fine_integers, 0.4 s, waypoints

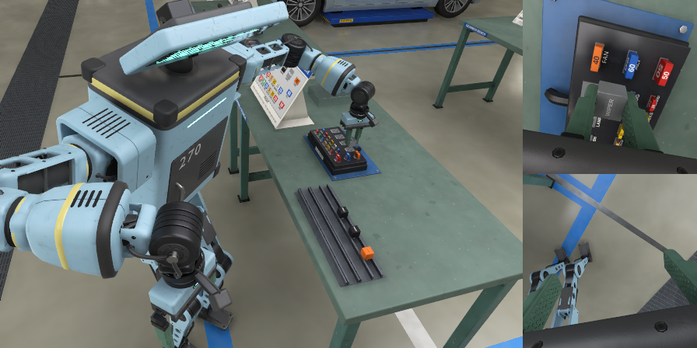R 372 -425 332, 0 0 -100, 0 -100 0, 110. L 389 579 112, 0 0 -100, -72 -69 0, 27. Base. Camera 633 -694 952, -34 69 -64, 88 47 4
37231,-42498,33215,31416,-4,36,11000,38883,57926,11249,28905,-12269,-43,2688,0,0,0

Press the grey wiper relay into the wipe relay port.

37236,-42495,33206,31411,-4,27,11000,38581,61245,8604,28947,-12281,-49,0,-12,-3,3
